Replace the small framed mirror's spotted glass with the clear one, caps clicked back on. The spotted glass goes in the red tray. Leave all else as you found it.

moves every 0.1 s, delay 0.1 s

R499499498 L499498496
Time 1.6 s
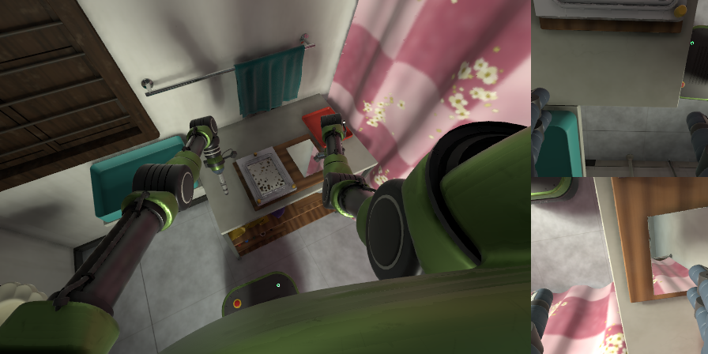C561 R566719380500600500462500593126t500425646i512574647m488574647e550639313 L450705361500600500538500407126t500575645i512426647m488426647e443610300 E478561

B500497501
B501490505
R500499499 B502481510
L502498498 B503472514
B504463517
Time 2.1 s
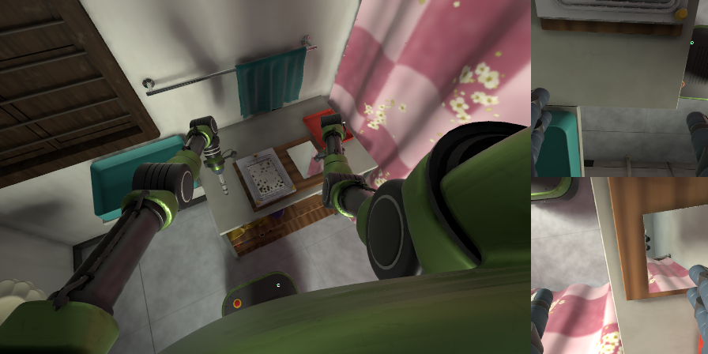C561 R567718380500600500462500593126t500425646i512574647m488574647e552639314 L451705362500600500538500407126t500575645i512426647m488426647e445609302 E478561

B505456521
B506451524
B506447526
B506445526
B506445527
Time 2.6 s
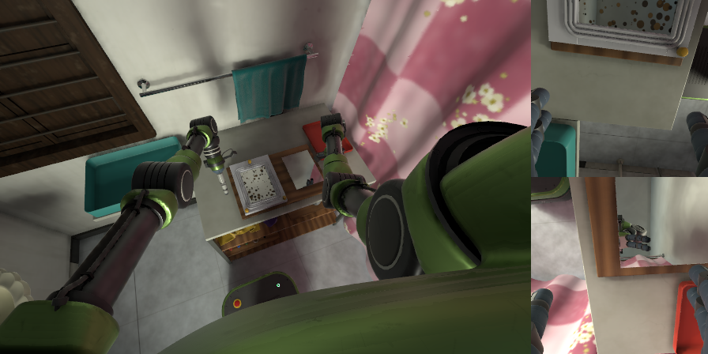C561 R565719380500600500462500593126t500425646i512574647m488574647e550639313 L450705361500600500538500407126t500575645i512426647m488426647e443608301 E478561

B507446527
B506449525
B505453523
B505458520
B504465517
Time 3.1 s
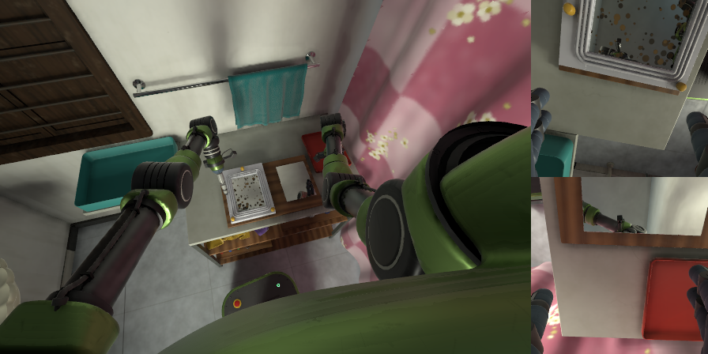C561 R565719380500600500462500593126t500425646i512574647m488574647e548639311 L449705361500600500538500407126t500575645i512426647m488426647e440608300 E478561

B503474513
B501483508
R498497497 B500493504
hold
hold
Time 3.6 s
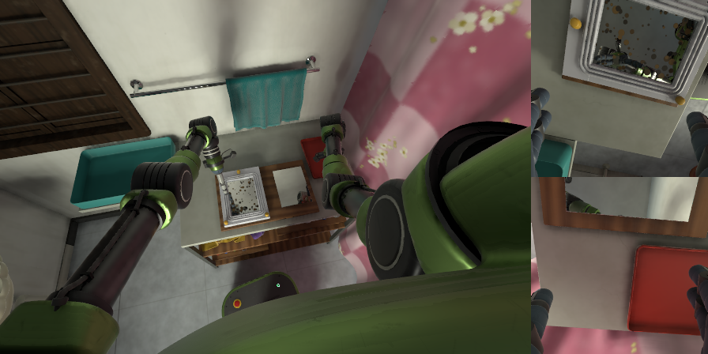C561 R564719379500600500462500593126t500425646i512574647m488574647e549639312 L449706361500600500538500407126t500575645i512426647m488426647e441608300 E478561

hold
hold
hold
hold
hold
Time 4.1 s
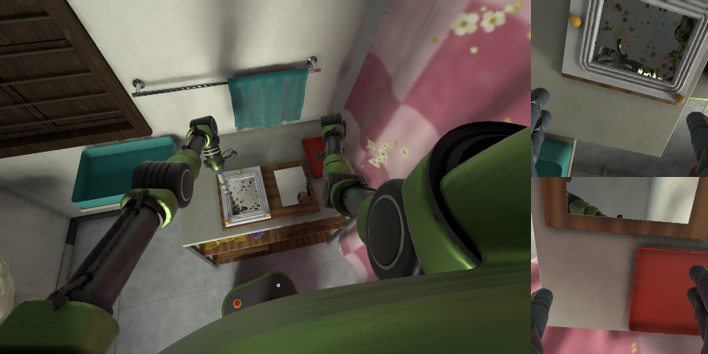C561 R566719380500600500462500593126t500425646i512574647m488574647e550639313 L450705361500600500538500407126t500575645i512426647m488426647e443608301 E478561

hold
hold
hold
hold
hold
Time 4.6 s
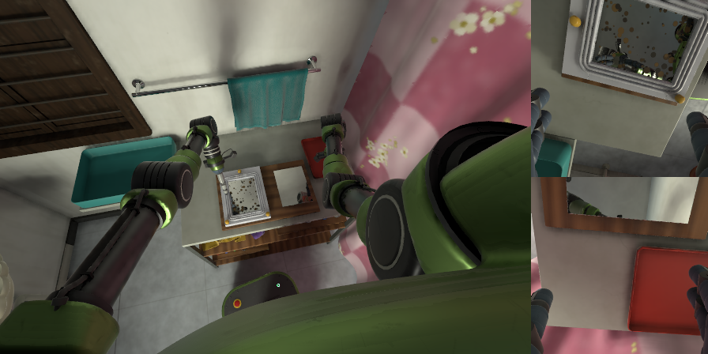C561 R566719380500600500462500593126t500425646i512574647m488574647e550639313 L450705362500600500538500407126t500575645i512426647m488426647e443608301 E478561

hold
hold
hold
hold
hold
hold
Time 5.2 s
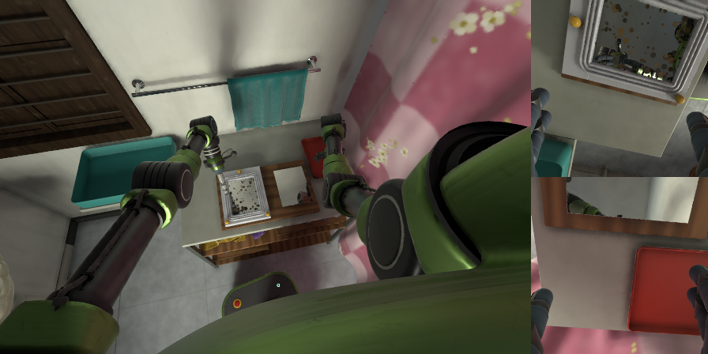C561 R566719380500600500462500593126t500425646i512574647m488574647e550639313 L450705361500600500538500407126t500575645i512426647m488426647e443608301 E478561

E504497
E520487
E537476
E542473
E531480
hold
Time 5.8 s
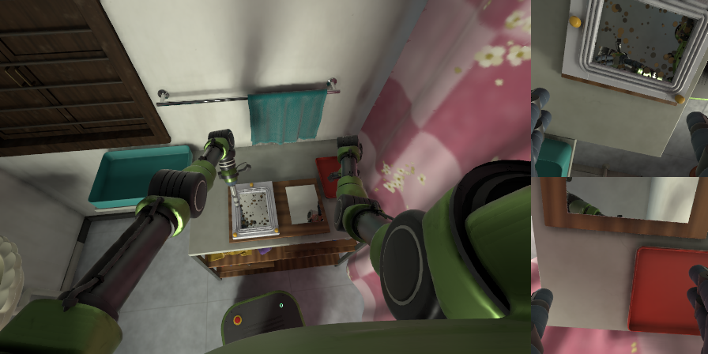C556 R586721367500600500476500597126t500425646i512574647m488574647e561641303 L469707365500600500524500403126t500575645i512426647m488426647e453610307 E486556

hold
hold
hold
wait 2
R496498504502502499500t500505500i500495500m500495500 L499499499502498500500t500495500i500505500m500505500
R492497511504504498500t500512500i500488500m500488500 L498500502503495500500t500488500i500512500m500512500
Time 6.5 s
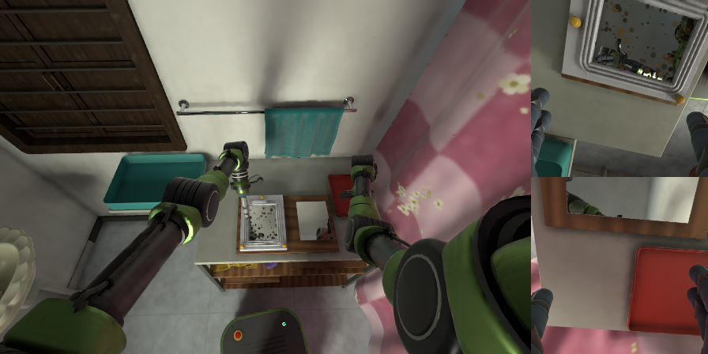C555 R591721364500600500479500598126t500425646i512574647m488574647e563641301 L474708366500600500521500402126t500575645i512426647m488426647e456611308 E489554

R485495521508508496500 L496501507505490500500t500488500i500512500m500512500
R479493529511511495500t500511499i500490499m500490499 L495502510507486501500t500489500i500511500m500511500
R474491534513514495500t500511499i500489499m500489499 L494502513508483501500t500489500i500511500m500511500
R470490536513516496500t500511500i500489500m500489500 L494502514509481500500t500489500i500511500m500511500
R468489536513518496500t500512500i500488500m500488500 L493501514509480499500t500490500i500510500m500510500
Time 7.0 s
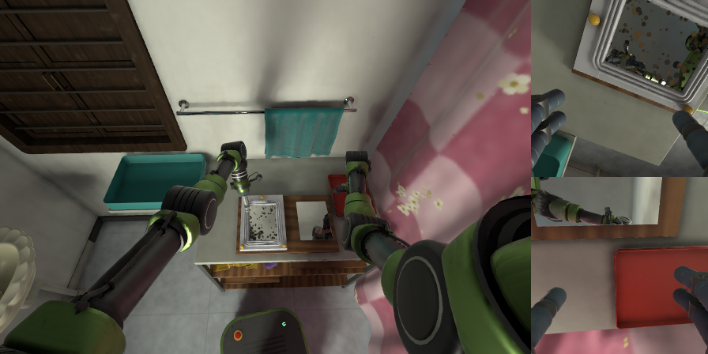C555 R585720373506599510490490599100t500441645i512558647m488558647e561641302 L473709370498600506534507406100t500560646i512442647m488442647e454616305 E489554

R466488534513519497500t500513497i500487497m500487497 L494501513509480499500t500490500i500507500m500507500
R464487531512519498500t500512494i500488494m500488494 L494499512508480499500t500498500i500502500m500502500
R463486529512519500500t500513487i500487487m500487487 L494498511507480498500t500491500i500507500m500507500
R462486527511520501500t500512487i500488487m500488487 L493497510507479497500t500501500i500501500m500501500
R460486524510520501500t500511490i500489490m500489490 L493496509507479497500
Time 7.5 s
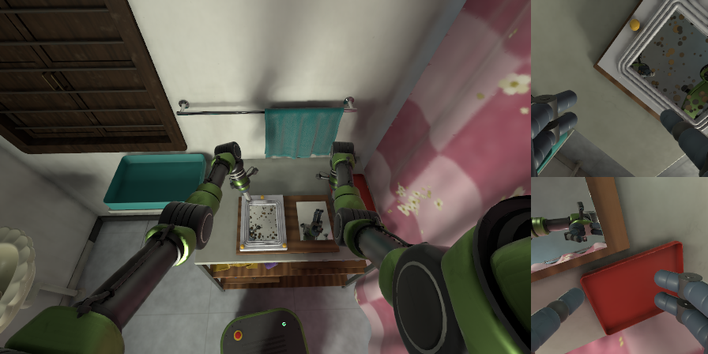C555 R570715389515595526518471594057t500462637i512536638m488536638e555639306 L470709377496598518562517423075t500546646i512453647m488453647e450625298 E489554

R458485521508520502500t500511495i500490495m500490495 L493495507506479496500
R457485518507520503500t500510498i500491498m500491498 L494494506506479496500
R456485516506521504500t500506500i500495500m500495500 L494493505505480495500
R454485513505521505500t500505500i500495500m500495500 L494492504505480494500
R452484510504521506500t500503498i500498499m500498499 L494491503504480494500
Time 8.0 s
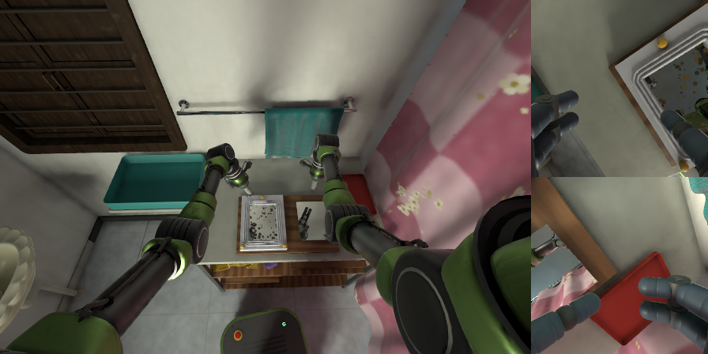C555 R553709398521593531546463581030t500476630i512523631m488523631e549637309 L468707381495597524582518446079t500549646i512453647m488453647e447632291 E489554

R451484507503521507500t500510495i500493497m500493497 L495490502504480493500
R450485504501522508500t500503498i500498499m500498499 L495490501504480493500
R448485502500522508500t500507497i500495498m500495498 L495489500503480492500
R447485499499521508500t500496503i500501502m500501502 L496488499503480491500
R446484496497521509500 L496487498503481491500
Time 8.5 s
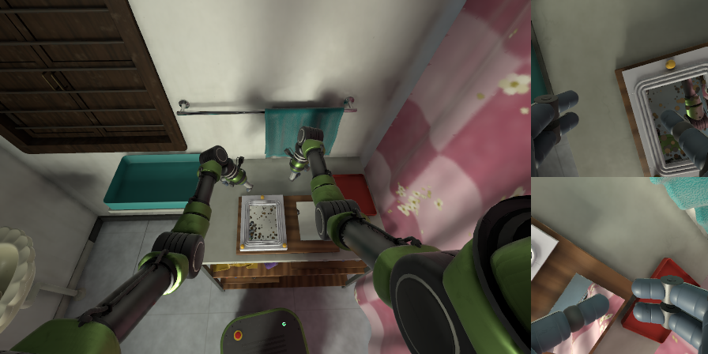C555 R535704400521594527569466564019t500483627i512519629m488519629e544636310 L466704382496596528595512470079t500549646i512453647m488453647e446637286 E489554

R444483493496521510500 L497485497503481490500
R443483491495520510500 L497484496502481489500
R442483488493520511500i500501500m500501500 L498483495501482489500
R441482486492519511500 L498483494501482488500
R444482484491518510500 L499483494501484489500
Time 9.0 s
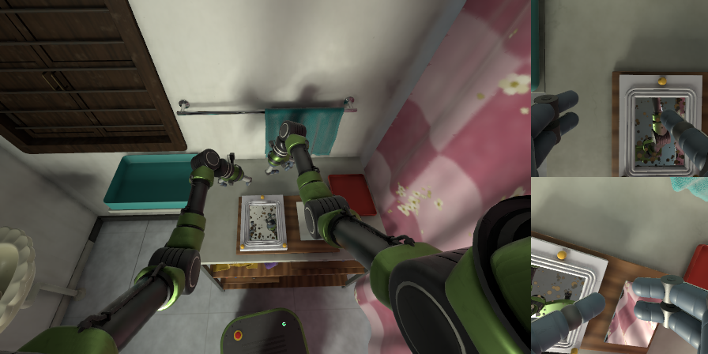C555 R509697397514598515590481539023t500479629i512520631m488520631e535634311 L465698381503595530600497500079t500549646i512453647m488453647e443643277 E489554

R448482484491516509500 L499484493501485489500
R459486486492512508500 L500486495501489491500
R471489488494509506500 L500490495501492494500
R484494492
L500497498500498498500
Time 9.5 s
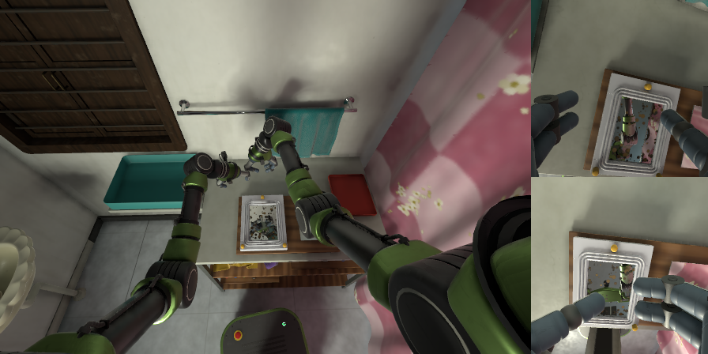C555 R492691392505600502597494523024t500479629i512520631m488520631e531633312 L466692380509594532597484517079t500549646i512453647m488453647e442646272 E489554

hold
L500499499
R500499499
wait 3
R501498498 L501498498
hold
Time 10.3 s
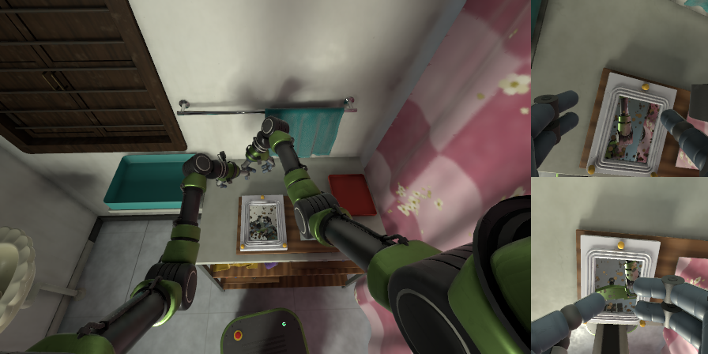C555 R490691391504600501598496521024t500479629i512520631m488520631e531633311 L465692380511594532597483519079t500549646i512453647m488453647e442646271 E489554

hold
R500499498 L500499498
R500499498
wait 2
R500500498 L500501499
R500505499e500503503 L500505499e500505502
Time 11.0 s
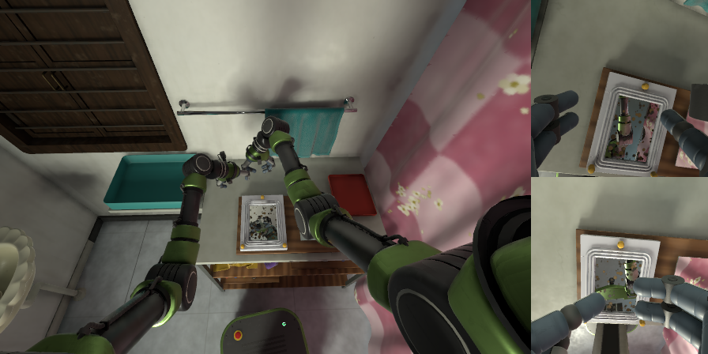C555 R490690391504600501598496521024t500479629i512520631m488520631e531633311 L466692379511594532597483519079t500549646i512453647m488453647e442646271 E489554

R500512499e500510503 L500512499e500512502
R500519499e500518503 L500519499e500520502
R500526499e500522503 L500526499e500524502
R500531499e500524503 L500531499e500526502
R500532499e500525503 L500532499e500526502
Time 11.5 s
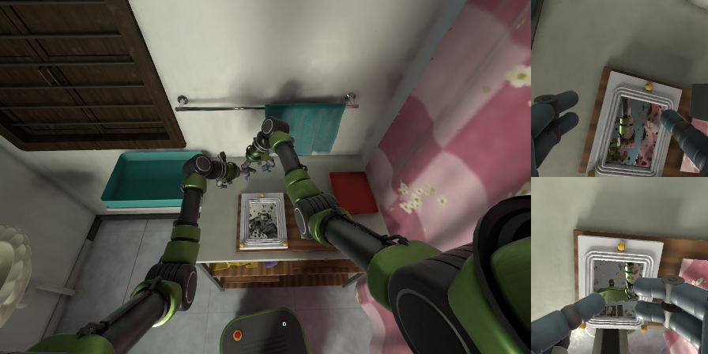C555 R490691391504600501598496521024t500479629i512520631m488520631e531632311 L466692379511594532597483519079t500549646i512453647m488453647e442645271 E489554

R500529498e500525503 L500529499e500526502
R500526498e500525502 L500526499e500526502
R500525498e500525503 L500525499e500526502
R500525498e500525503 L500525499e500526502
R500526499e500525503 L500526499e500526502
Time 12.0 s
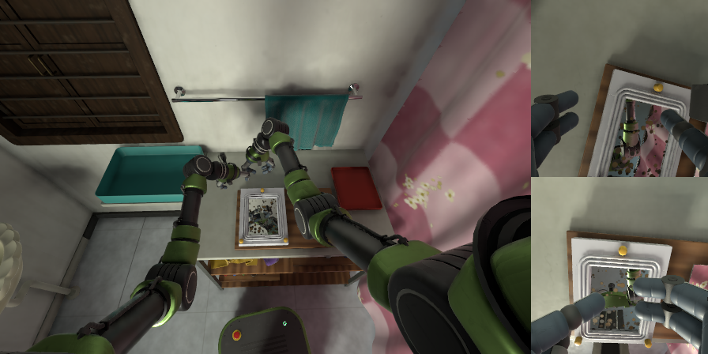C555 R490692391504600501598496521024t500479629i512520631m488520631e531632311 L466693379511594532597483519079t500549646i512453647m488453647e442645271 E489554

R500527499e500525503 L500527499e500526502
R501526499e500525503 L500527499e500526502
R501526499e500525503 L500526499e500526502
R501526499e500525503 L500526499e500526502
R500526498e500525503 L500526498e500526502
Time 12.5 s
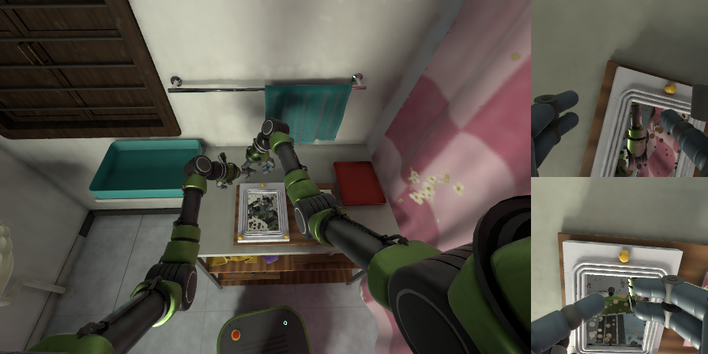C555 R490692391504600501598496521024t500479629i512520631m488520631e531632311 L465693379511594532597483519079t500549646i512453647m488453647e442645271 E489554

R500524498e500524503 L500524499e500526502
R500520498e500524502 L500520499e500525502
R500513499e500519503 L500513499e500520502
hold
hold
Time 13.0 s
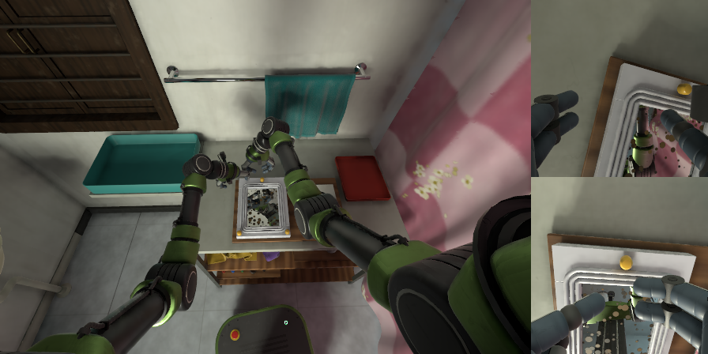C555 R490690391504600501598496521024t500479629i512520631m488520631e531633311 L465691379511594533597483519079t500549646i512453647m488453647e442646271 E489554

hold
hold
R503512501 L506510501
R505523503500501501500 L511521503
R507529504 L516529505
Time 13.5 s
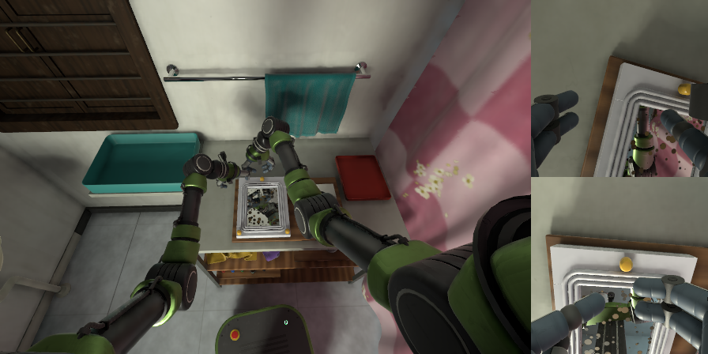C555 R490692392504600501598496521024t500479629i512520631m488520631e531633312 L466693380511594532597483519079t500549646i512453647m488453647e442646272 E489554

R506527504 L517533505500501501500
R505518502 L516531504
L513527503
L508522501
L503518500
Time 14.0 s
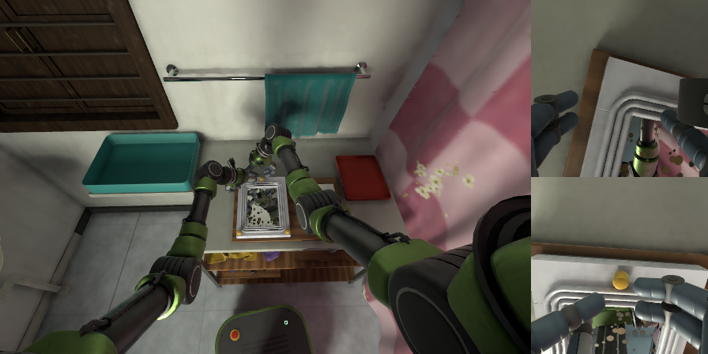C555 R492701393503600501598497521024t500479629i512520631m488520631e531631313 L472705382510594532597484518079t500549646i512453647m488453647e444645274 E489554

L501516499
L500517498
L500517498t500499500
R500501501
Lt500497501
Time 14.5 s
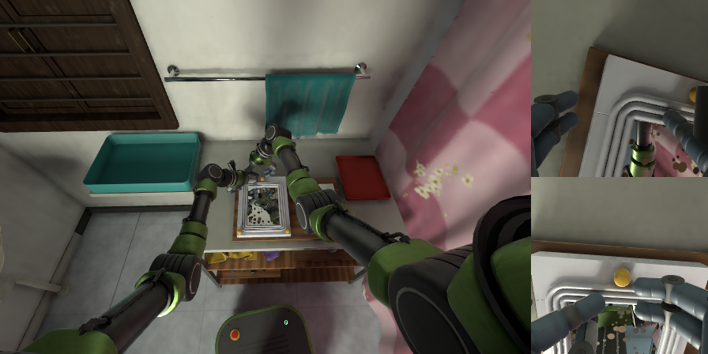C555 R492701394503600501598497521024t500479629i512520631m488520631e532631315 L473708384514593534596480517081t500551644i512453647m488453647e444644278 E489554

hold
Lt500496502
hold
Lt500495502
Lt500495502
R501501502
Lt500495502
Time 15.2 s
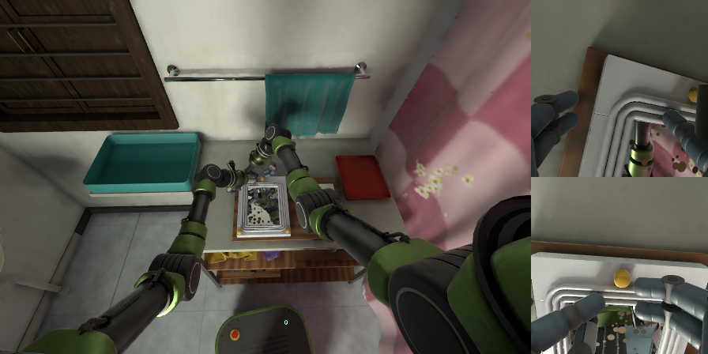C555 R492701394503600501598497521024t500479629i512520631m488520631e532631315 L473708384515593534596478517081t500551645i512453647m488453647e444644278 E489554

R502501502 Lt500495502
Lt500494502
L501515498498499506500
Lt500494502
hold
R500503501t500501500i500499500m500499500 Lt500494502
R500511502t500504498i500497499m500497499
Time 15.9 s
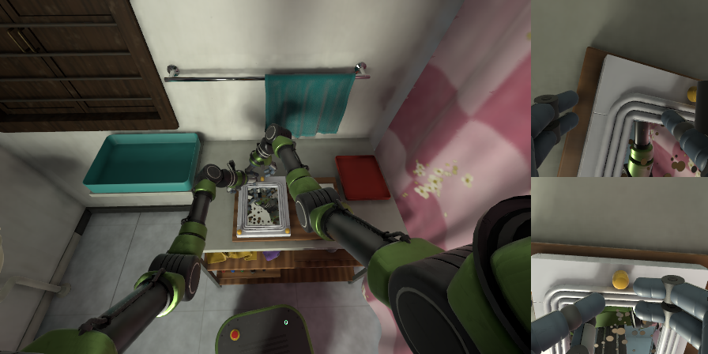C555 R493701394503600501598497521024t500479629i512520631m488520631e532630316 L473708384515593535596478517080t500550646i512453647m488453647e444644278 E489554

R500518502t500501500i500499500m500499500
R501520502t500505498i500496499m500496499
R501518501t500500501i500499500m500499500
Rt500504498i500496499m500496499
Rt500500501i500499500m500499500 Lt500493501
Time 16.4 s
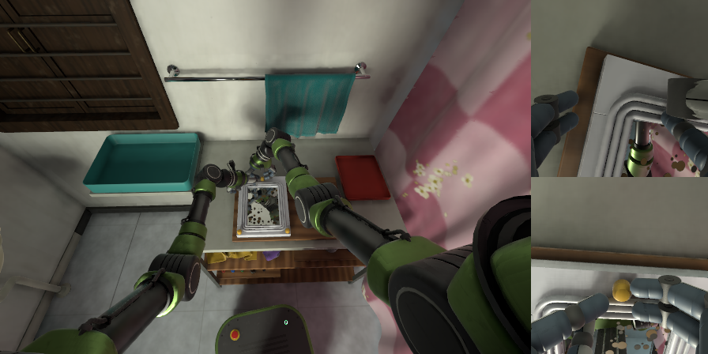C555 R492707395503600501598497521017t500483628i512517630m488517630e531628318 L473708384515593535596478516080t500550646i512453647m488453647e444644278 E489554

Rt500504498i500497499m500497499
R501501501t500503502i500496501m500496501
hold
Rt500503502i500496501m500496501
Rt500499500i500495500m500495500
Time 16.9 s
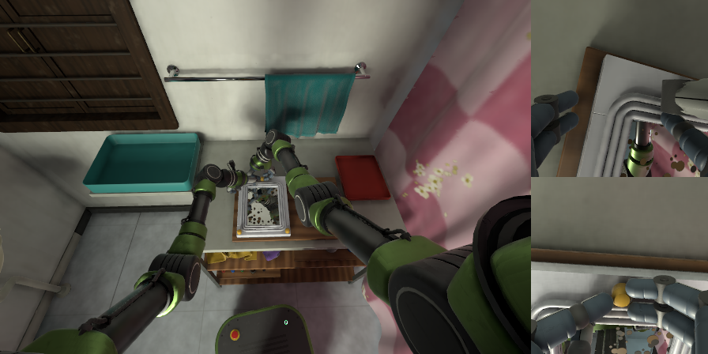C555 R492708395503600501598497521010t500486629i512513630m488513630e531627319 L473708384515593535596478516079t500549646i512453647m488453647e444644278 E489554

Rt500501499i500499499m500499499
Rt500506496i500497497m500496497
Rt500510494i500495496m500494496
Rt500509495
Rt500506497i500495498m500494497
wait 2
Ri500495497
hold
R499501500
hold
Ri500494497m500493496
Rt500507497m500492496
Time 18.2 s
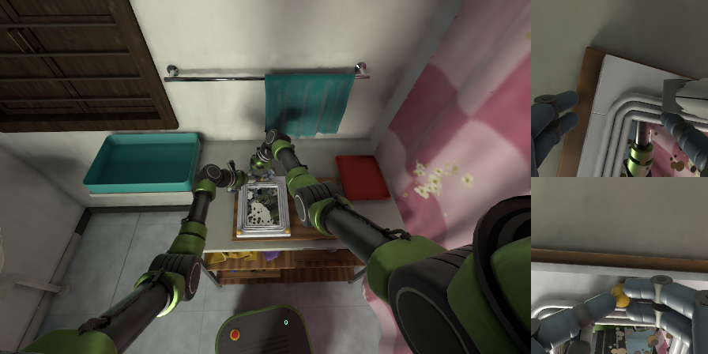C555 R492708395503600501598497521006t500489628i512512630m488512631e531627319 L473708384515593535596478517079t500549645i512453647m488453647e444644278 E489554

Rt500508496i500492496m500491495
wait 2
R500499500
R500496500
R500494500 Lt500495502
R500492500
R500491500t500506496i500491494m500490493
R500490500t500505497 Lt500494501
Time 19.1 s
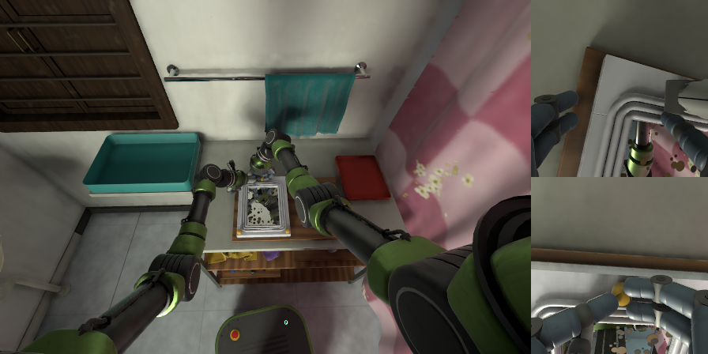C555 R493707394503600501598497521005t500490628i512512632m488513632e531628317 L473708384516593534596478516080t500550646i512453647m488453647e444644277 E489554

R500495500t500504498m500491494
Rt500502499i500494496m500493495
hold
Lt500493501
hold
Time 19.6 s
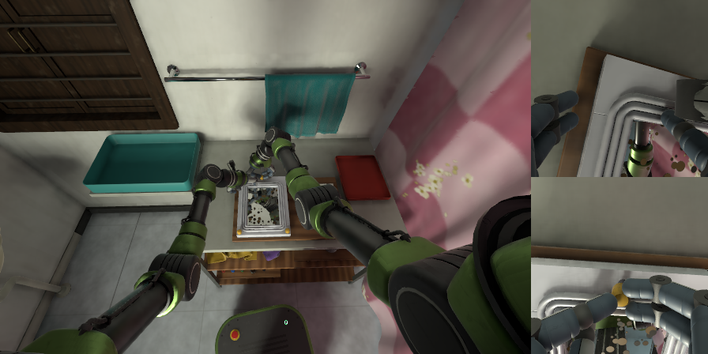C555 R492705395503600501598497521005t500489628i512511631m488512631e531629317 L473708384515593535596478517080t500550645i512453647m488453647e444644278 E489554

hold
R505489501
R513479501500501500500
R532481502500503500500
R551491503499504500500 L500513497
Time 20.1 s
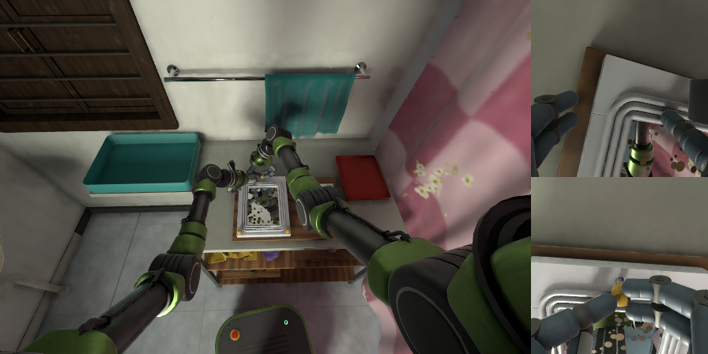C555 R494702395503600501598497520005t500489628i512511631m488512631e532630316 L473708384515593535596478517079t500549645i512453647m488453647e444644278 E489554

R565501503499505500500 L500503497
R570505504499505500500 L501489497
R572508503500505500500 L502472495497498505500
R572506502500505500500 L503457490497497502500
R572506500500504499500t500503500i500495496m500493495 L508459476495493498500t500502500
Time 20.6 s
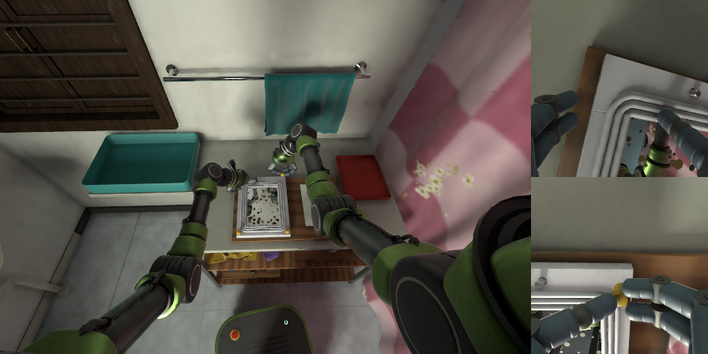C555 R521701395502600500599498513005t500489628i512511631m488512630e545635311 L473703382512594532597482518074t500544646i512453647m488453647e444645273 E489554

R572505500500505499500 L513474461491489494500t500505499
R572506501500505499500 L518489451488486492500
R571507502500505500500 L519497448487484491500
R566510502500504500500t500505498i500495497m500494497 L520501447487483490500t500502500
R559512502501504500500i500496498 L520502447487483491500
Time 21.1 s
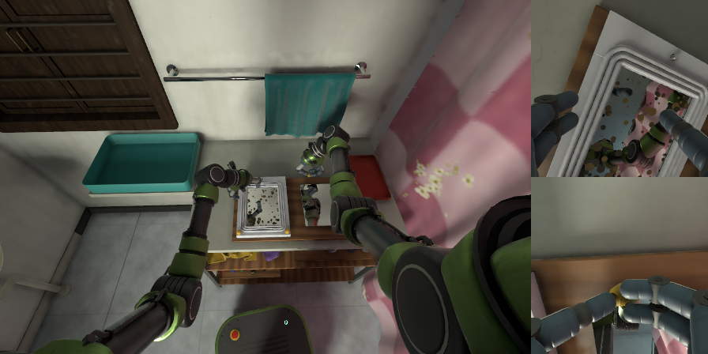C555 R551704397503600500600497506004t500488629i512509629m488510629e558633314 L480695366515596522590477537078t500548646i512453647m488453647e445652259 E489554

R541519501501503499500 L520502447486483491500
R524525500 L520502447486484492500
R509525498t500506497 L520502447485484492500
R502520498t500507496i500495497m500494497 L519502447485484493500
R500512498t500509495i500494497m500493496 L519502449486484494500
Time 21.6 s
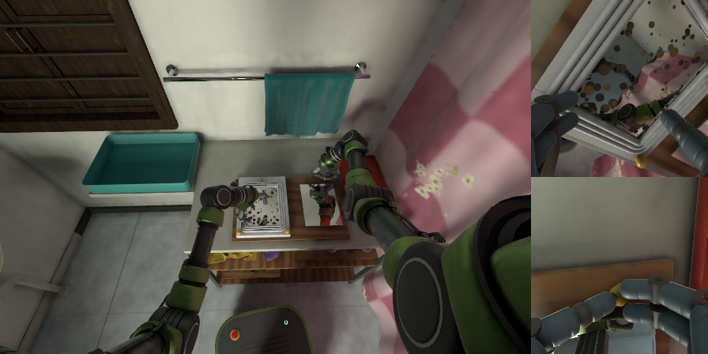C555 R564713398503600500600497503004t500488630i512509629m488510629e563627319 L488696344524597507575477562079t500549646i512453647m488453647e444655243 E489554

L518502452487485495500
Rm500493497 L515502461489488496500
L511502472491491497500
L507501484494494498500
hold
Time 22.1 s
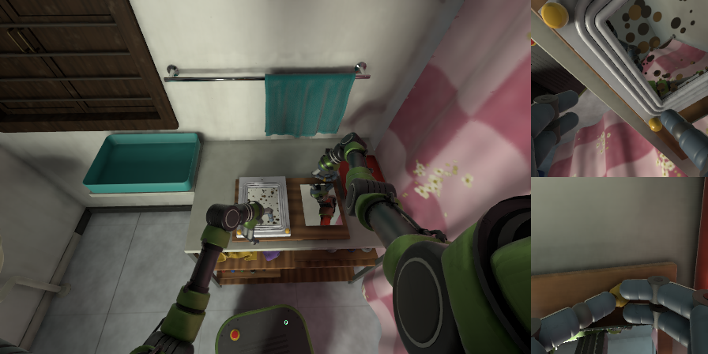C555 R564714399503600501600497503004t500488629i512509628m488510628e564626321 L495697328529596497561484578079t500549646i512453647m488453647e443657234 E489554

L501500497
hold
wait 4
Rt500510494m500494498 L500500501
hold
hold
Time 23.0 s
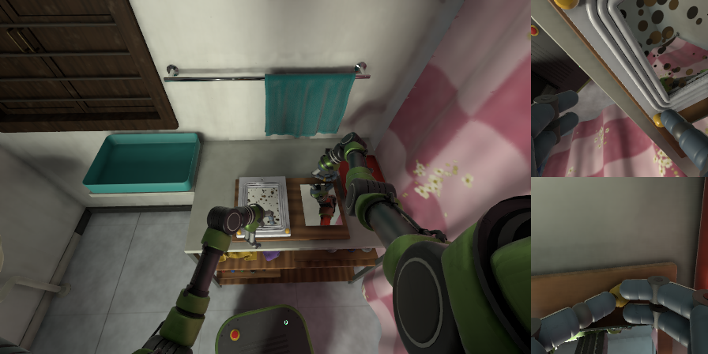C555 R564714399503600501600497503004t500488629i512509628m488510628e564626321 L496697327530595495559485579079t500549646i512453647m488453647e443657234 E489554

hold
Rt500508496i500496499m500495499
Rt500503499i500498500m500498500
Rt500499500i500501500m500501500
Rt500498500i500502500m500502500
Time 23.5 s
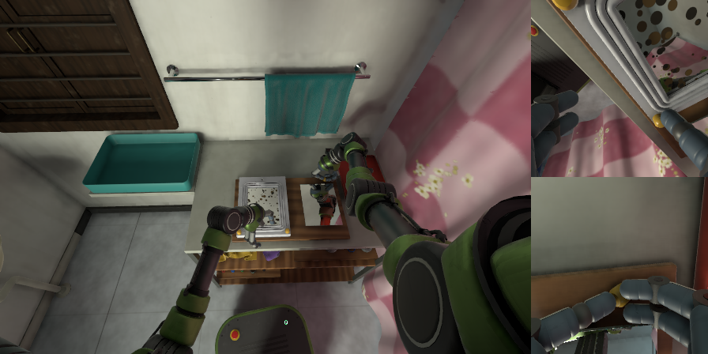C555 R565714399503600501600497503004t500488629i512509629m488510628e564626321 L496697327530595495559485579079t500549646i512453647m488453647e443657234 E489554

Rt500496500i500504500m500503500
Rt500494501i500505501m500505501 L500500500
Rt500490502i500509501m500509502
Rt500491501i500509501m500509502 L500500499
Rt500495501i500506502m500505502
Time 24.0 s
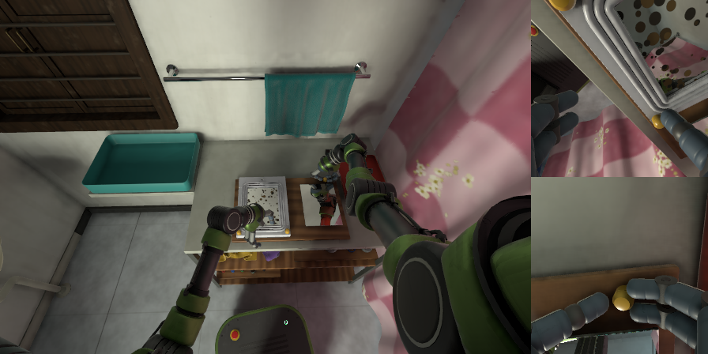C555 R564715398503600500600497503019t500481629i512516629m488517629e564626320 L496697326530595495559485579079t500549646i512453647m488453647e442657233 E489554

Rt500499500
R499496498t500502500i500500501m500499501
R498485498
R497473496t500501500
R487468483500499500500
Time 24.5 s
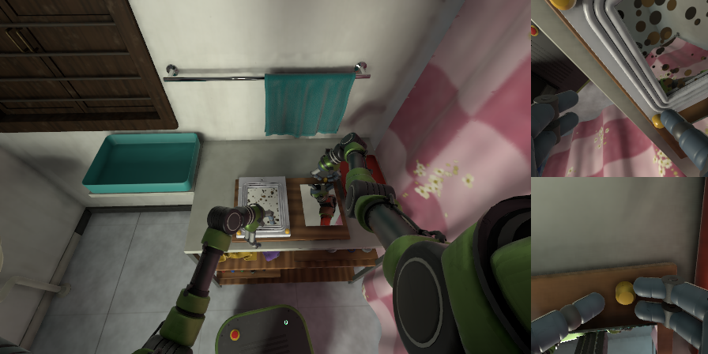C555 R564712398503600500600497503024t500479629i512520631m488520631e563629317 L496697326530595495560485579079t500549646i512453647m488453647e442657233 E489554

R476469467500497500500
R466477452500496500500
R461484445500495500500
R459489442499495500500
R458492441499494500500 L499501499
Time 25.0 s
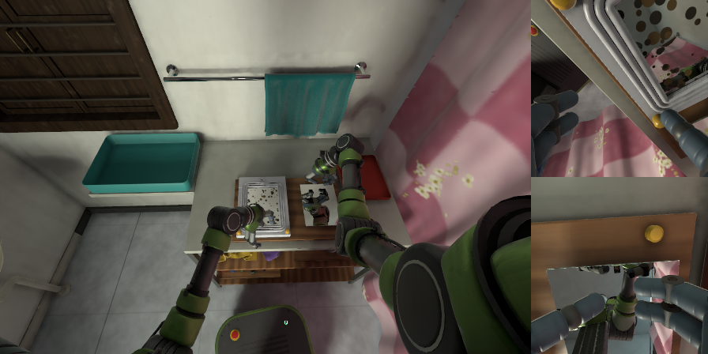C555 R552703381503600501600497508024t500479629i512520631m488520631e556645296 L496697326530595495560485579079t500549646i512453647m488453647e443657233 E489554

R458492441499494500500 L500511499
R459493441499495500500 L500521499
R459492441499495500500 L500527499
R458492441499495501500 L499526499
R458492442500495501500 L499522499
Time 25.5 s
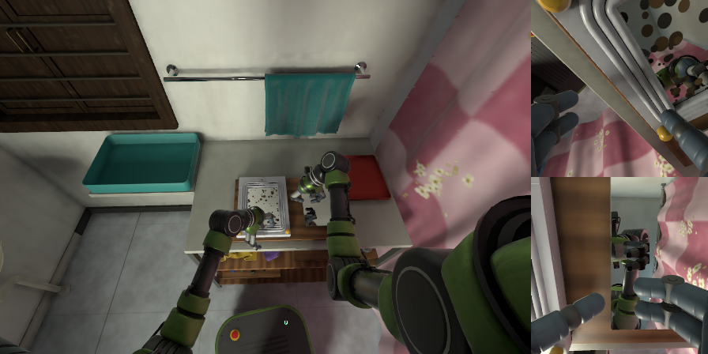C555 R535700357504600501599496516024t500479629i512520631m488520631e549654274 L496704327530595495560485579079t500549646i512453647m488453647e442657233 E489554

R459493443500495501500 L499519499
R460493444500495500500 L500516499
R463496448499495500500 L499518498
R473505462 L499518498
R484513477499498501500
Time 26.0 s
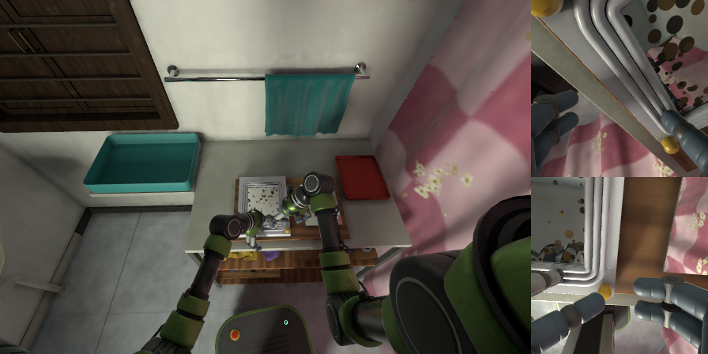C554 R521698338504600501597496522024t500479629i512520631m488520631e549657259 L496708328532595499559481578080t500550645i512453647m488453647e442657234 E489554

R493513490
R497509498
Lt500498502
Lt500498502
Lt500497502
